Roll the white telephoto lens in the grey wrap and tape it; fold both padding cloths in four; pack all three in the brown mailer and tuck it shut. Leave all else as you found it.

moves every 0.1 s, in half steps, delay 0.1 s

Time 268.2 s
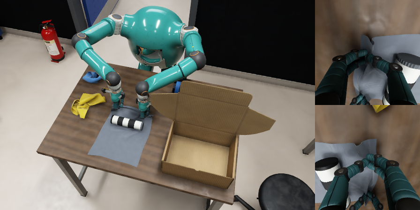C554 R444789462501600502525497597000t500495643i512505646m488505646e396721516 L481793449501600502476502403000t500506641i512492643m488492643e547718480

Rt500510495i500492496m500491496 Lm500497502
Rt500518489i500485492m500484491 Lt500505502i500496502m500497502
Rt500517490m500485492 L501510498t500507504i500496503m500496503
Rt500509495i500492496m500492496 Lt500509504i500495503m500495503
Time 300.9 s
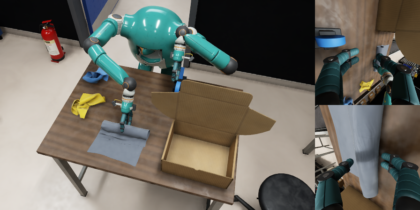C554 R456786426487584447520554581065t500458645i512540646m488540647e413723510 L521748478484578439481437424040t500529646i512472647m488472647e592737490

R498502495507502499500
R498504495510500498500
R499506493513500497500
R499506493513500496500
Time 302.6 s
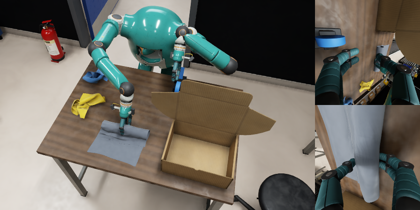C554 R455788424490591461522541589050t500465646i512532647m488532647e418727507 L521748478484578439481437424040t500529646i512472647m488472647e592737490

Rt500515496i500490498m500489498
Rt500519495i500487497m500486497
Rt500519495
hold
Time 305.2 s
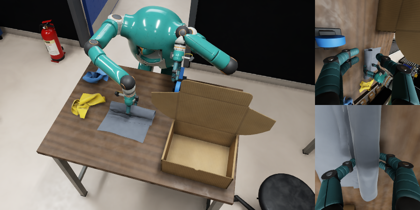C554 R463787456501600505525495597049t500466646i512532647m488532647e413726509 L521748478484578439481437424040t500529646i512472647m488472647e592737490

R510498541516500495500
R510498541515500497500
R511498544517500498500
R512498542516500495500e495500502
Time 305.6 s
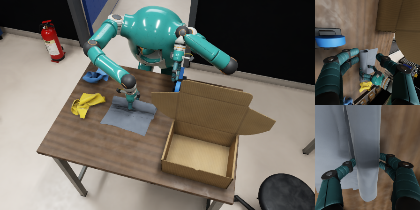C554 R466787465504598517524483595048t500466646i512532647m488532647e412727509 L521748478484578439481437424040t500529646i512472647m488472647e592737490

R511498544516500495500e492500503
R509498543518500496500e495502502
R510498541518500496500
R511498539516500495500
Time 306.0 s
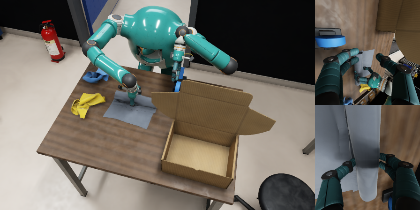C554 R468787475507595529523470592048t500466646i512532647m488532647e410727509 L521748478484578439481437424040t500529646i512472647m488472647e592737490

R510500537515500497500
R509500531513500497500
R507498526511500497500
R505498521510500498500
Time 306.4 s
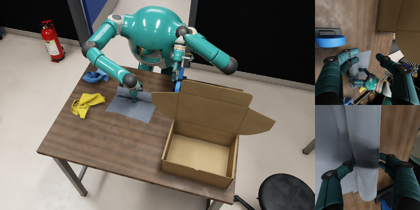C554 R470788483510592538523460589048t500466646i512532647m488532647e409729509 L521748478484578439481437424040t500529646i512472647m488472647e592737490

R503500515507500499500
R503500511505500498500
hold
hold
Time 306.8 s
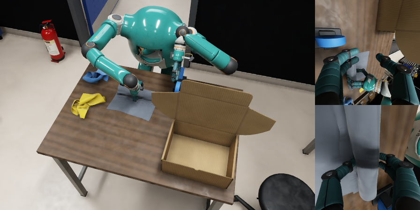C554 R471788485511590543522456587048t500466646i512532647m488532647e409730509 L521748478484578439481437424040t500529646i512472647m488472647e592737490

hold
R500500500499500502500t500516496i500489497m500489497
R500502500497500501500t500514497i500490498m500490498
R500502500496500500500t500509498i500494499m500494499
Rt500500499i500502499m500502499
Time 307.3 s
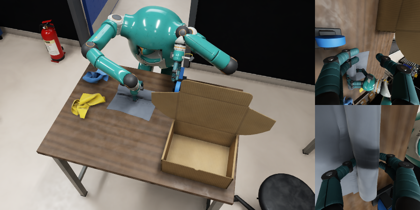C554 R471788486511590542522457587049t500466646i512532647m488532647e408730509 L521748478484578439481437424040t500529646i512472647m488472647e592737490

Rt500493500i500507500m500507500
R500500500499500502500t500492500i500508500m500508500
Rt500492500i500507500m500507500
Rt500496500m500503500
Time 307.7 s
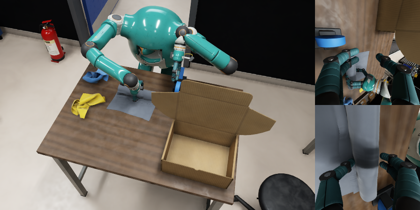C554 R471788486510591541522458588060t500461646i512538647m488538647e408730509 L521748478484578439481437424040t500529646i512472647m488472647e592737490

Rt500497500i500501500
hold
Rt500497500
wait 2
R501500498496500500500t500497500
R499498497490500502500
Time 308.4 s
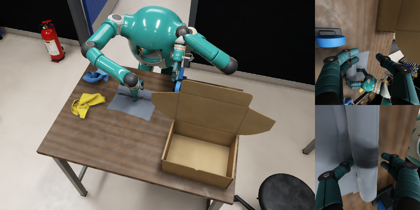C554 R471788486510591541522458588063t500460645i512540647m488540647e408729509 L521748478484578439481437424040t500529646i512472647m488472647e592737490

R498494499484500505500t500497500
R500490500477500506500t500499500
R502486501472500506500t500501500
R500484500467500508500t500502500
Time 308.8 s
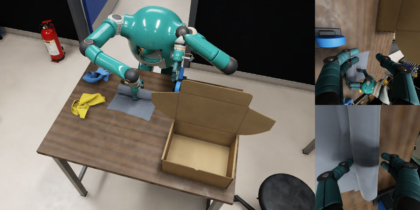C554 R471787485507595530524469592066t500457645i512540647m488540647e406726511 L521748478484578439481437424040t500529646i512472647m488472647e592737490

R499484502466500509500
R500484504466500509500
R502486505466500509500
R500486504464500509500
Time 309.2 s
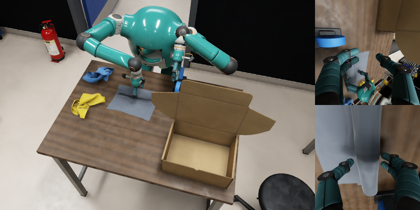C554 R471784485502600508525492597065t500458645i512540647m488540647e403718514 L521748478484578439481437424040t500529646i512472647m488472647e592737490

R500486504464500509500
R500486504467500508500
R503488504471500508500
R501490503476500508500e512472508
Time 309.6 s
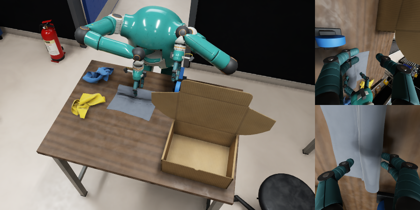C554 R471780485495598478524522594064t500459645i512540647m488540647e403711517 L521748478484578439481437424040t500529646i512472647m488472647e592737490

R501492503481500506500
R501494503487500503500
R499498502495500502500
hold
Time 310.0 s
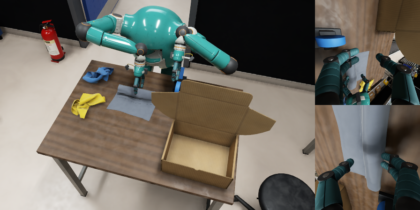C554 R471779486491593465523536590064t500459645i512540647m488540647e405706519 L521748478484578439481437424040t500529646i512472647m488472647e592737490

hold
hold
R501502498
R498506495
R497506489
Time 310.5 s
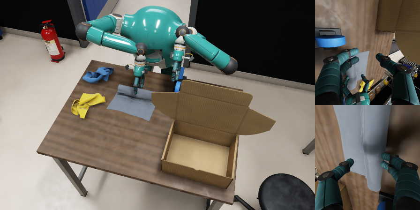C554 R471779485491593464523537590064t500459645i512540647m488540647e405706519 L521748478484578439481437424040t500529646i512472647m488472647e592737490

R496502487
R496496482
R496492478
R494492477
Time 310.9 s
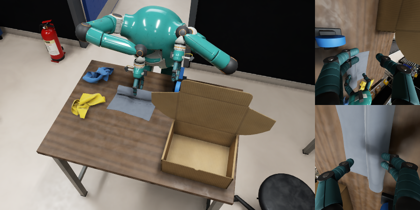C554 R470779483491593464523537590065t500459645i512540647m488540647e405707518 L521748478484578439481437424040t500529646i512472647m488472647e592737490

R494494477
R494496477
R493496474
R493496474
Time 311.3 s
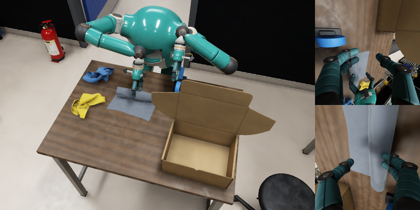C554 R469777477491593464523537590065t500459645i512540647m488541647e404708518 L521748478484578439481437424040t500529646i512472647m488472647e592737490

R492498476m500498500
R493500478
R496502482
R497504485m500499500
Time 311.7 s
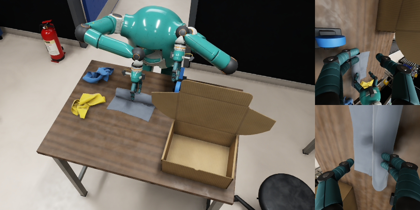C554 R468776473491593464523537590064t500459645i512540646m488540646e404709518 L521748478484578439481437424040t500529646i512472647m488472647e592737490

R498504490
Rm500501500
Ri500502500
Rm500502500
Ri500503500
R498506499
R499506497m500502500
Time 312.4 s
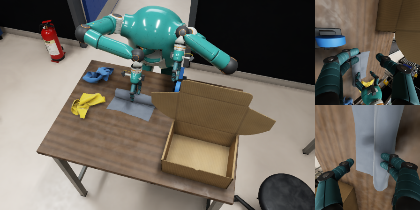C554 R467776471491593464523537590063t500459645i512539646m488539646e404709518 L521748478484578439481437424040t500529646i512472647m488472647e592737490

R499506493i500503501m500502501
R497506489497498501500
R496508487m500503501
R494510481
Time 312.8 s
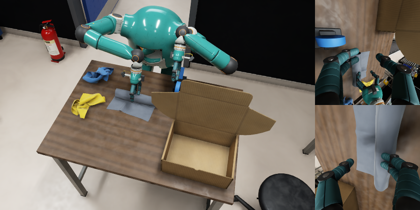C554 R467775469491593464523537590064t500459645i512540646m488539646e404709518 L521748478484578439481437424040t500529646i512472647m488472647e592737490

R493512478
R494512477i500503501e506502496
R495514479i500504501
R495514479m500505500
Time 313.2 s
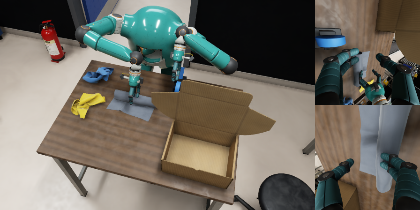C554 R466776465491593463522538590062t500459645i512538647m488538646e404710517 L521748478484578439481437424040t500529646i512472647m488472647e592737490

R494514481i500505500
R496514482m500506500
R497514485i500505500
R498512490i500505500m500505501
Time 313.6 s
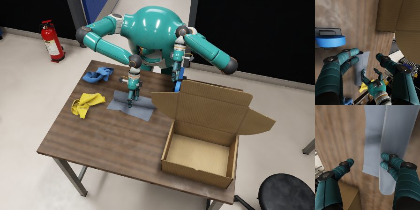C554 R464777460491593463522538590064t500459645i512540647m488539646e405712516 L521748478484578439481437424040t500529646i512472647m488472647e592737490

R498510495
R499510497
Ri500503500
R502510501
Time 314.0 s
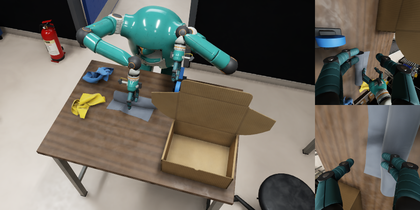C554 R464778459491593463522538590065t500459645i512541647m488541647e405712516 L521748478484578439481437424040t500529646i512472647m488472647e592737490

Ri500502500
R502508501
R502500501
R503490504499500502500
R505484512i500501500
